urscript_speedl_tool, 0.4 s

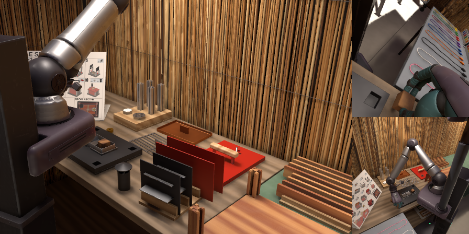R -456 589 1260, 0 100 0, -70 0 -71, 27, tips 15 25 124, 24 67 125, 7 67 125, -10 40 61, -21 40 55. Base. Camera 654, 1 39 92, 100 -2 0

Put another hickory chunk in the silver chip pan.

speedl(in_tool([0.159, -0.134, -0.068, -0.01, 0.02, -0.02]), a=5)
rq_move(221)
set_thumb([0.000, 0.000, 0.000])
set_index([0.000, 0.000, 0.000])
set_middle([0.000, 0.000, 0.000])
set_ring([0.000, 0.001, -0.004])
set_little([-0.001, 0.002, -0.006])
set_base([0.000, 0.000, 0.000])
